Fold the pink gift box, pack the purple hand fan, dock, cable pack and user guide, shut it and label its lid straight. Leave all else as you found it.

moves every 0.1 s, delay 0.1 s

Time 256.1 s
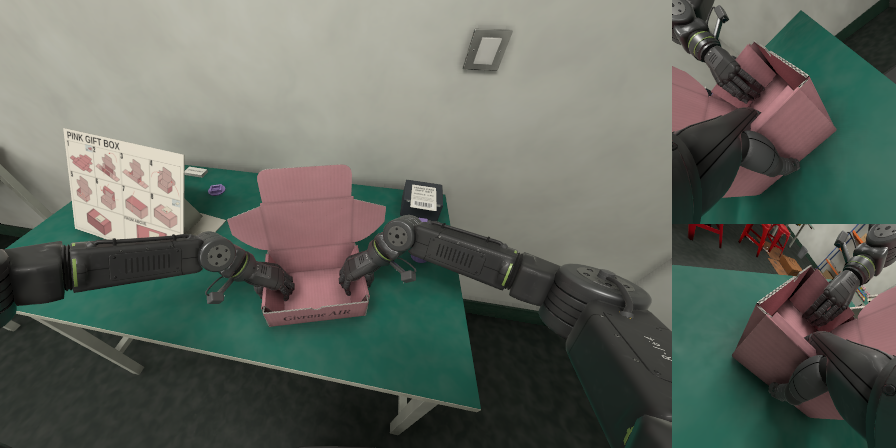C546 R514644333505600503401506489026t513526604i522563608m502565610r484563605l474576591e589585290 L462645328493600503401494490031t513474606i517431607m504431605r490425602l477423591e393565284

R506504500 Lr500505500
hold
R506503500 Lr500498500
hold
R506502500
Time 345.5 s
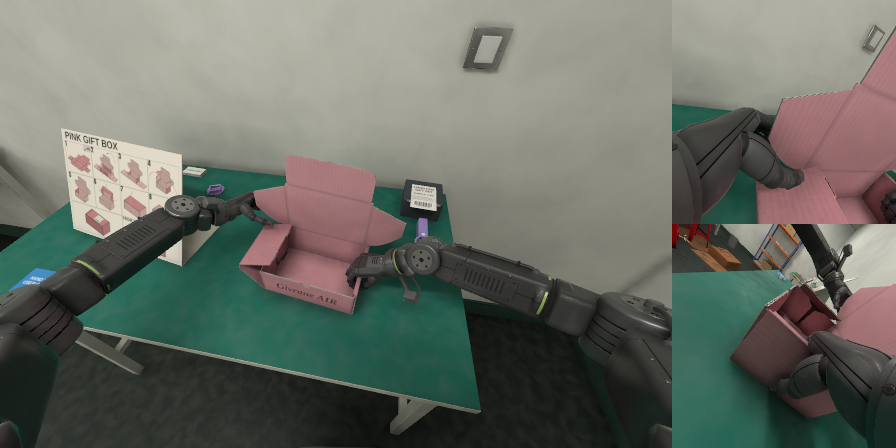C546 R514643333480598505406480528005t512530605i518548604m503548605r489548602l476557592e599588279 L460616370586550491485509402044t513489605i517433605m503432605r490432602l477430592e398584280

Rl501499500
Rl502496499
hold
L501499499
L501498498
hold
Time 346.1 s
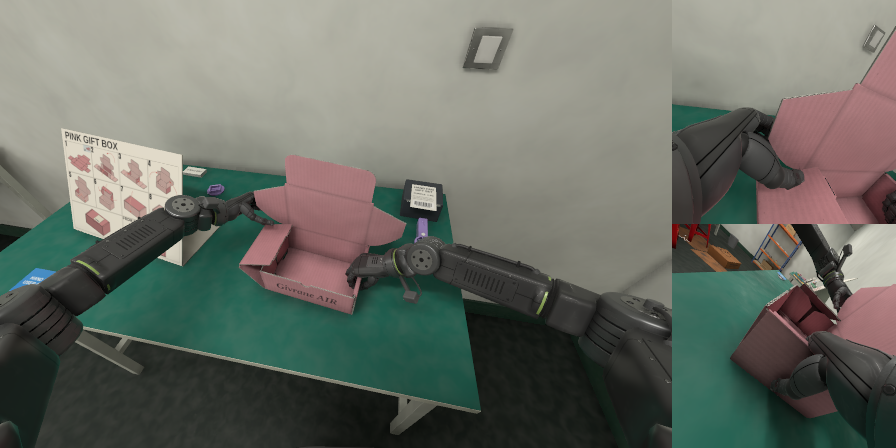C546 R514643333480598505406480528005t512530605i518548604m503548605r489548602l478554591e599588279 L460616370586550491485509402044t513489605i517432605m503432605r490432602l477430592e398584280

hold
hold
Rt498495500i500504500m500504500r500504500l501506500
Rt499495499i499504500r501504500l500507500
Rm501504500l500507500
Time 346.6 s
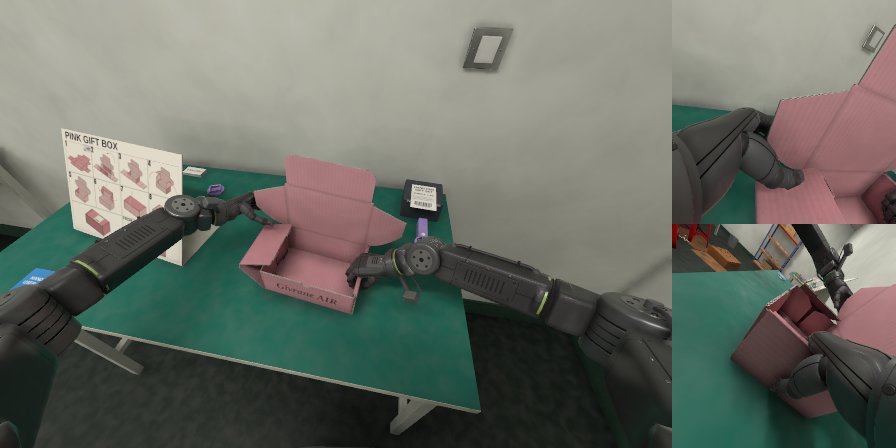C546 R514643333480598505406480528008t512528605i518549603m503549605r489549602l478556591e599588279 L460615369586550491485509402044t513489605i517432605m503432605r490432602l477430592e397584280

R501502499t499496499i499504500m500504500r501504499l501507500
Rt499500500m500504499r500504500l501507500
Ri501503500m499504500r499505500l501507499
Rt500502501i501503500m499504501r499504501l500504499
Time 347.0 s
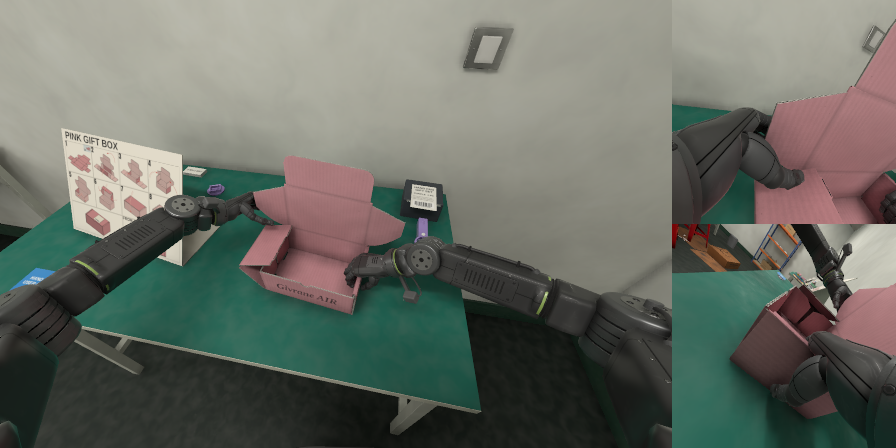C546 R514643333480598505406480528016t511525604i517554603m503554604r490554602l479565591e599588279 L460615369586550491485509402044t513489605i517432605m503432605r490432602l477430592e397584280

Ri501503500m500503501l499500499
Ri500503499m500502500l499497500
Rt500501500i500503500
Ri500503499
